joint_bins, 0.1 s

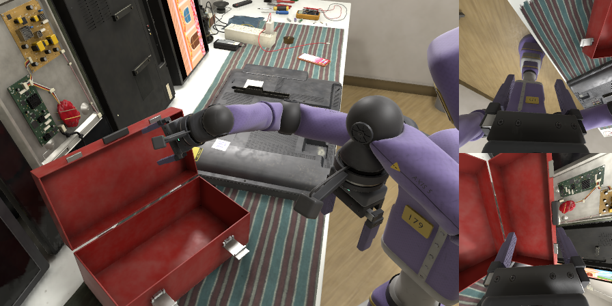R joints 76 66 -52 86 31 -81 -16, 468 -448 361, 58 -61 -55, 16 -57 81, 68. L joints 124 8 -75 71 114 -115 73, 328 -12 456, 0 0 -100, 0 -100 0, 68. Torso joints 405. Camera 668 237 890, -39 -68 -62, -87 49 1

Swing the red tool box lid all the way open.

done
